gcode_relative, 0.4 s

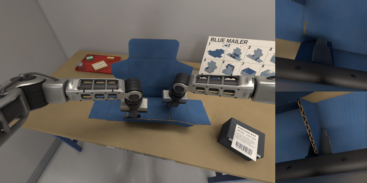R 459 -173 16, 16 -1 -99, -6 -100 0, 3. L 392 14 39, 11 -1 -99, -6 -100 0, 0. Base. Head 0 49. Camera 115 1 523, 66 0 -75, 0 -100 0

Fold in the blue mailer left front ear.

T1 G91 G1 X0.0 Y0.0 Z0.0 A0.0 B0.0 C0.0 S3.7
T2 G91 G1 X42.5 Y-1.7 Z54.1 A0.0 B0.3 C0.0 S15.0
